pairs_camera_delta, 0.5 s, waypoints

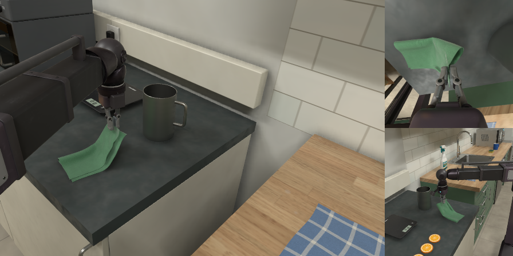R -212 -8 814, -9 85 53, 79 -26 56, 3. Camera 1398, 9 -84 -53

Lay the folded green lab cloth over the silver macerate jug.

position x=+7 y=-63 z=-40 grip=+3
